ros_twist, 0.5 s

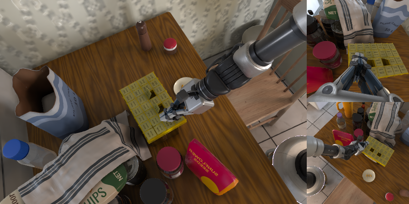R 254 645 205, 2 71 -71, 100 -3 0, 0. Camera -11 664 858, 45 2 -89, -24 -96 -14

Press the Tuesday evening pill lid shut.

twist: {linear: {x: 0.098, y: 0.061, z: 0.002}, angular: {x: 0.04, y: 0.00, z: -0.02}}
gripper: {position: 0.000}
